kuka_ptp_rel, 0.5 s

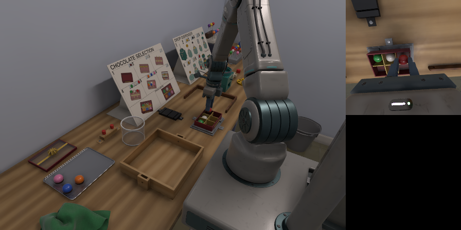R joints 53 41 -2 113 2 27 -56, 333 -379 65, 0 0 -100, 0 -100 0, 25. Torso joints 593. Base. Camera 50 521 636, 39 -73 -56, -86 -50 6

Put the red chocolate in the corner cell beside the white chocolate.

PTP_REL {A1 0.01, A2 1.30, A3 0.09, A4 -0.23, A5 0.01, A6 -1.06, A7 0.06}
GRIP(23.3)
